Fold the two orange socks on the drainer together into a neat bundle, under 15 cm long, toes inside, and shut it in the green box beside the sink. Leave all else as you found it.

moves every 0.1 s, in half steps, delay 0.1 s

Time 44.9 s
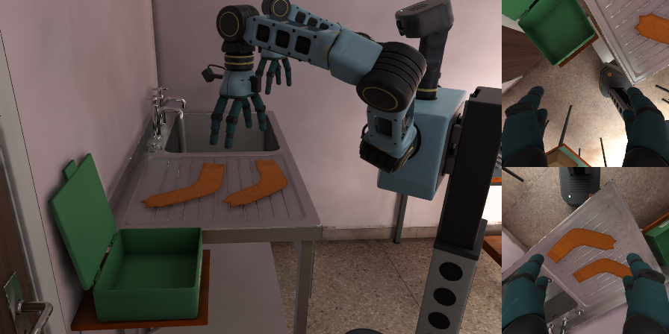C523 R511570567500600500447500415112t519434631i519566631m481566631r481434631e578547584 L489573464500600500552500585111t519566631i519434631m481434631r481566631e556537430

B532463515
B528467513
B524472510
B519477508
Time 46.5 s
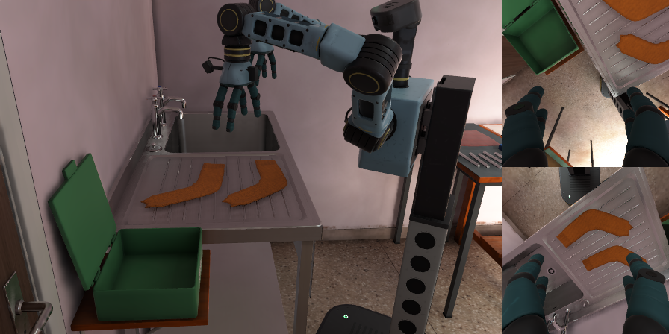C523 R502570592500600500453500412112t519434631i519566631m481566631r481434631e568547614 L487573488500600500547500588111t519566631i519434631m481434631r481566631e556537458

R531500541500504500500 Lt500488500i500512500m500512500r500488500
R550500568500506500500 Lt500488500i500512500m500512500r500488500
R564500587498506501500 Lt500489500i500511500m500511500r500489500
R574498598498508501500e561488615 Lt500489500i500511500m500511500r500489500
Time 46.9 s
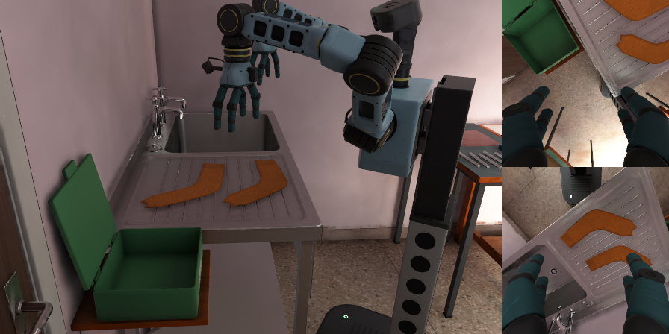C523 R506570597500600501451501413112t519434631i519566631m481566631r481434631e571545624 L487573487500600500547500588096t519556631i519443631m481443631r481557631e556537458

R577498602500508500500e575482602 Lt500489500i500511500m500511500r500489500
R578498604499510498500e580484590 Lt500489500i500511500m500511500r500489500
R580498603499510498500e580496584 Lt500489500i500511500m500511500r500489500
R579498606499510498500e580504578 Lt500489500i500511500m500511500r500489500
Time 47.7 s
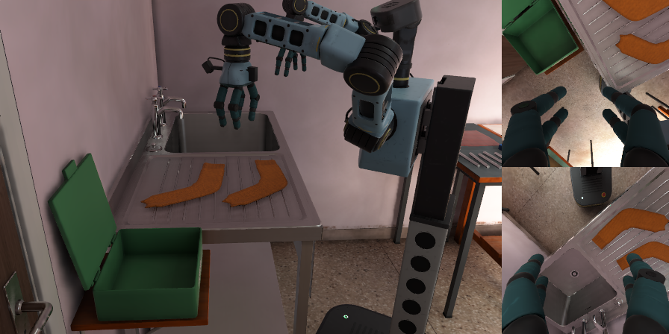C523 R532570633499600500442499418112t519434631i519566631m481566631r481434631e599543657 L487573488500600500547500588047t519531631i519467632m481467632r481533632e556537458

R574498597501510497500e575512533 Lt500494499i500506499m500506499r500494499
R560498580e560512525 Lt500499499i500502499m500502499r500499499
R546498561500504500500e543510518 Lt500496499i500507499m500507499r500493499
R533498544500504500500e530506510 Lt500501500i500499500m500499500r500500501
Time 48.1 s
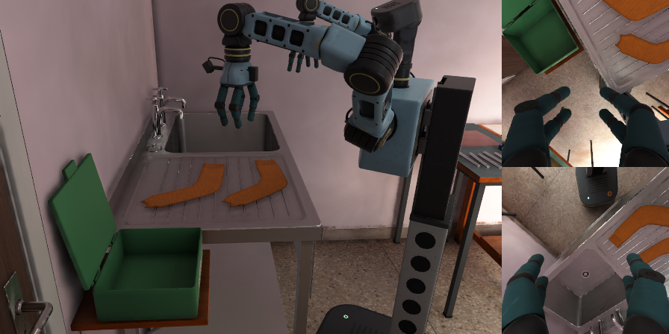C523 R544570650499600500438500421112t519434631i519566631m481566631r481434631e613546664 L488573488500600500547500588038t519527631i519472631m481472631r481528631e556537458

R524498530e522502504 Li500499500m500499500r500500501
R515498516 Lr500502500
hold
hold
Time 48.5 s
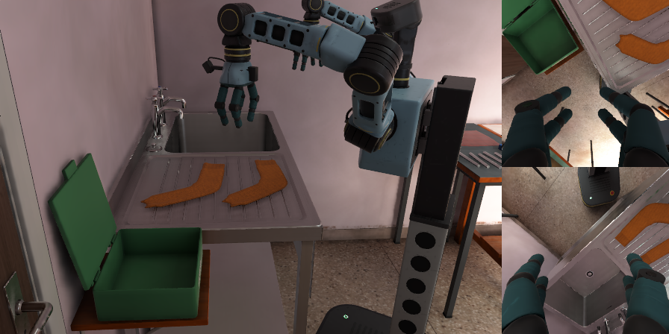C523 R548570656499600500437499423112t519434631i519566631m481566631r481434631e618547666 L488573488500600500547500588039t519527631i519472631m481472631r481528632e556537458

R502500499
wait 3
L504498501
R504498501 L506498500
hold
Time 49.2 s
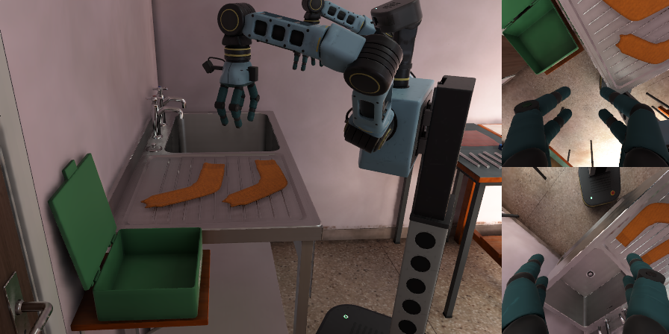C523 R549570656499600500437500423112t519434631i519566631m481566631r481434631e618547666 L488573488500600500547500588039t519528631i519472631m481472631r481528631e556537458

L504498499
hold
R504500499
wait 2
L503498497506498500500
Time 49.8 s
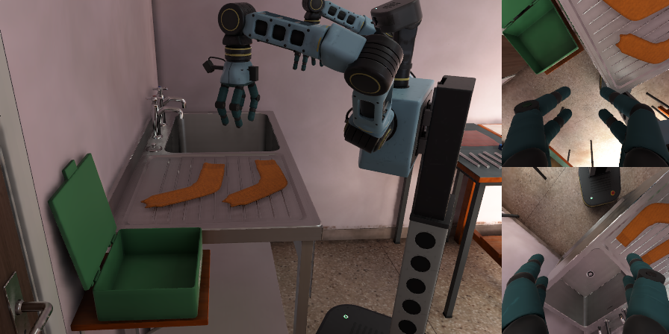C523 R549570657499600500437500423112t519434631i519566631m481566631r481434631e618547666 L488573488500600500547500588039t519528631i519472631m481472631r481528631e556537458

L502498493515496502500
L501498489526492502500e500532466
L498498488539490503500e499550454
L495498489549490504500e494570445
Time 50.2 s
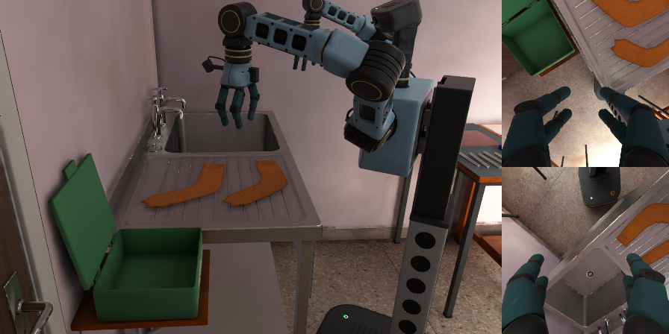C523 R549570657499600500437499423112t519434631i519566631m481566631r481434631e618547666 L488573487499599510544491589039t519528631i519472631m481472631r481528631e556539455

L492498494559492503500e487588443
L487496506569494500500e473606446
L482492522576500495500e457616457
L478486543579508492500e439620473
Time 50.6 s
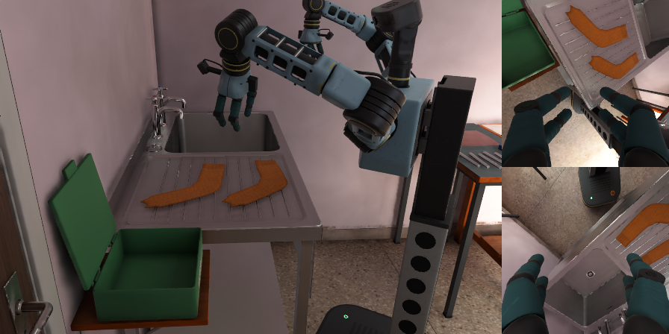C523 R549570656499600500437499423112t519434631i519566631m481566631r481434631e618547666 L486572487497588546540459582039t519528631i519472631m481472631r481528631e555554445

L474478566579516490500e419618494
L468476594571524486500e395612518
L453496627557528480500e374600552
Re501500502 L434542665530526474500e363572580
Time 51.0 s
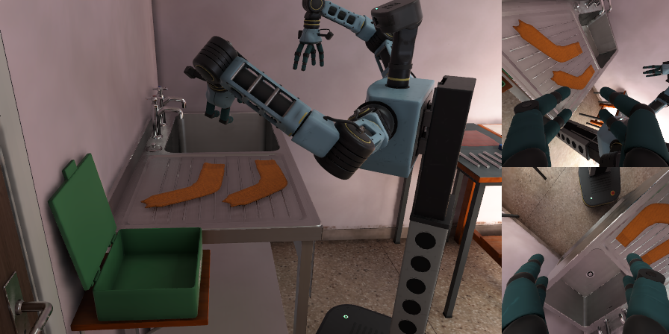C523 R549570656499600500437500423112t519434631i519566631m481566631r481434631e618547666 L480568500508558581542424550039t519528631i519472631m481472631r481528631e542575443

Re498500501 L423604691496518472500e371546598
L430654700466512477500e386522606
Re499498498 L449684687443508486500e408504608
Re501498497 L468692661432506498500e424494607
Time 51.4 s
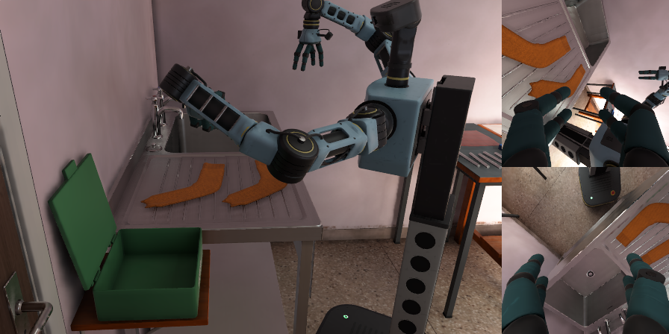C523 R548570657500600500437500423112t519434631i519566631m481566631r481434631e618547666 L467587532528558577535419548039t519528631i519472631m481472631r481528631e519585459

Re499500498 L481684629428506512500e438484605
L484666599427508522500e452480603
L483644568432510531500e462474595
L480620544436510536500e473466588
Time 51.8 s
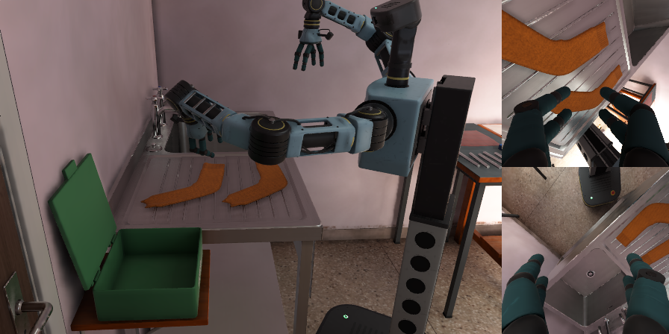C523 R549570657499600500437500423112t519434631i519566631m481566631r481434631e619547666 L463619555528585545541448574040t519528631i519472631m481472631r481528631e507583478

L475594522443510539500e482466577
L473568506450510536500e489468566
L472548498459510531500e494478554
L475532493470508526500e496482541
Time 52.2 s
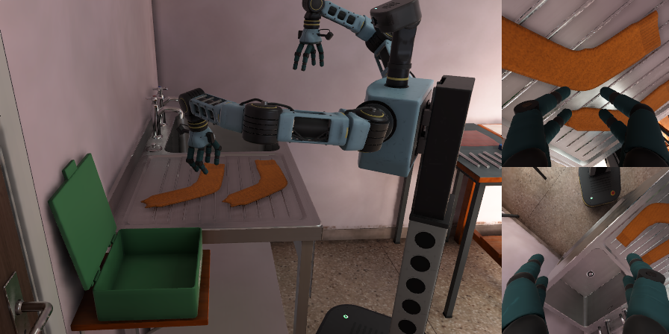C523 R549570657499600500437500423112t519434631i519566631m481566631r481434631e619547666 L458635559510599512554484583040t519528631i519472631m481472631r481528631e503578492

L481520493479504519500e500486527
L489510493489502512500
hold
hold
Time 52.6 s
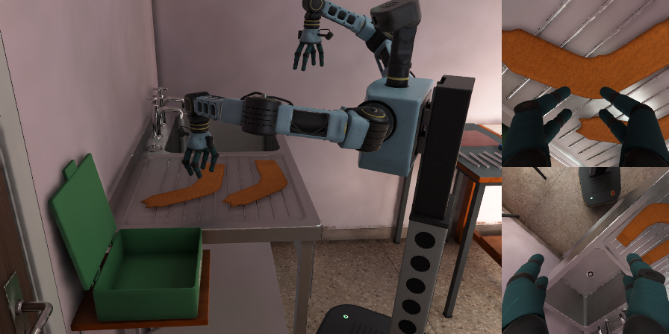C523 R549570657499600500437500423112t519434631i519566631m481566631r481434631e619547666 L455638558500600500557499582040t519528631i519472631m481472631r481528631e502575498

hold
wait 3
L502510499
L501548502
L497584505
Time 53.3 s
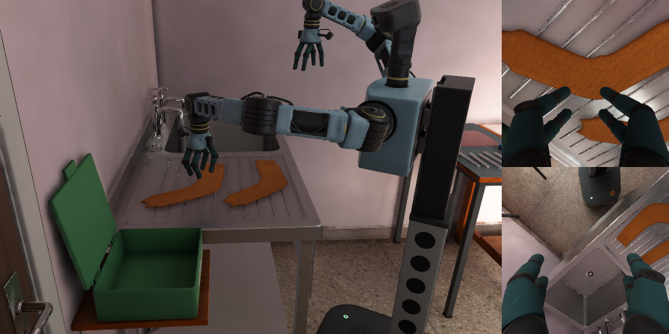C523 R549570657499600500437500423112t519434631i519566631m481566631r481434631e619547666 L455639557500600500557500582040t519528631i519472631m481472631r481528631e502575497

L495586506500502500500
L495566506
L497542503
L500528500
